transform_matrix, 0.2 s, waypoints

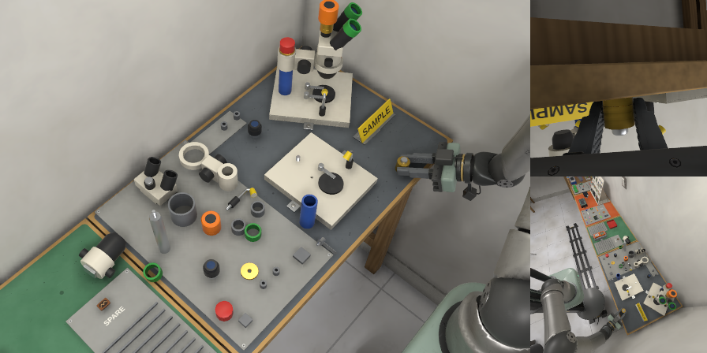R 393 -294 15, 86 38 -34, -41 91 0, 29. Base. Camera 113 512 1118, 37 -42 -83, -74 -67 1
matrix: -0.308 -0.406 0.860 0.393 -0.138 0.914 0.382 -0.294 -0.941 -0.001 -0.338 0.015; gripper: 0.029
base: 0.000 0.000 0.000

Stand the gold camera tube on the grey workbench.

matrix: -0.300 -0.407 0.863 0.392 -0.133 0.913 0.384 -0.294 -0.945 0.000 -0.328 0.014; gripper: 0.044
